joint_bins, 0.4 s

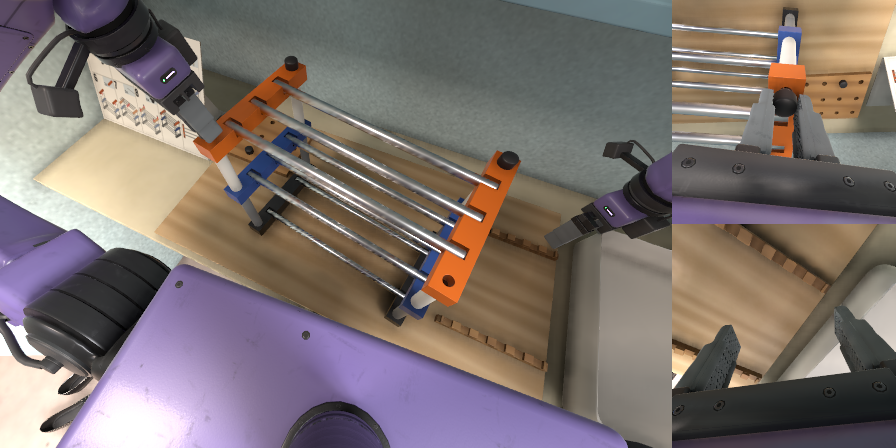R joints 131 70 49 111 70 100 -32, 461 -341 174, 0 0 -100, 59 -80 0, 94. L joints 154 87 70 133 -6 -141 87, 319 300 357, 17 -6 -98, 34 94 0, 23. Torso joints 738. Base. Head 20 64. Camera 109 21 633, 41 15 -90, 34 -94 0

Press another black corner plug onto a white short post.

128 128 128 128 128 128 128 255 125 132 126 131 120 132 123 0 128 128 128 128 128 128
